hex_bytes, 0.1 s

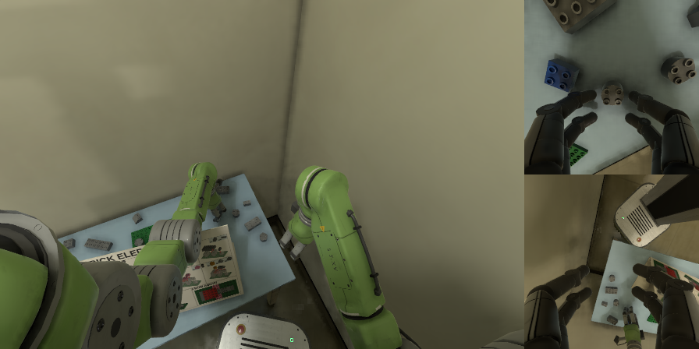R 107 617 225, 0 100 0, -76 0 -65, 60, tips 18 -38 146, 18 37 147, -18 37 147, -18 -38 147. L -210 904 444, -4 100 -9, 87 0 -49, 43, tips 18 30 146, 18 -29 146, -18 -29 146, -18 28 146. Base. Camera 929, 0 82 58, 100 0 0

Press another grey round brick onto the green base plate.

800800800800800800868800800800800800800800800800800800800800800800800800800B9380080980C8007D98188007CC818800834818800800800
